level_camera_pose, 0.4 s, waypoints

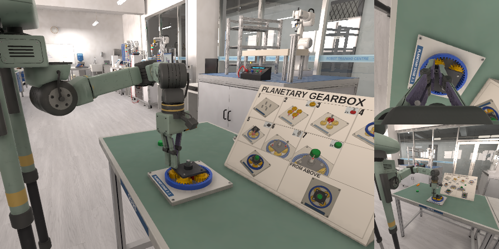R -40 292 647, 0 100 0, 69 0 72, 8. Base. Camera 354, 0 27 96, 100 0 0
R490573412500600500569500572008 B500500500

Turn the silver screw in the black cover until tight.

R491573412500600500599500488000
